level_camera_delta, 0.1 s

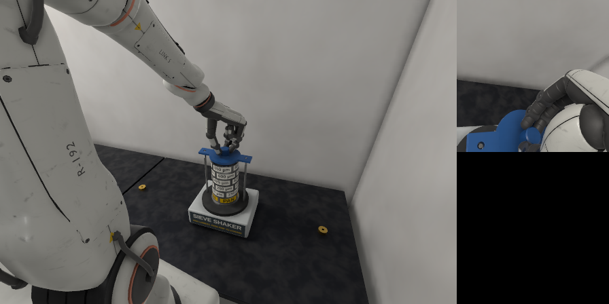R -16 355 643, 0 100 1, 80 -1 60, 19, tips 21 46 176, 34 84 177, 9 89 178, -15 61 79, -31 60 72. Base. Camera 671, 0 50 87, 100 0 0

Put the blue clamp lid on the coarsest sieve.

R500509500500500500485t501522493i498494498m499484493r500501500l501500500
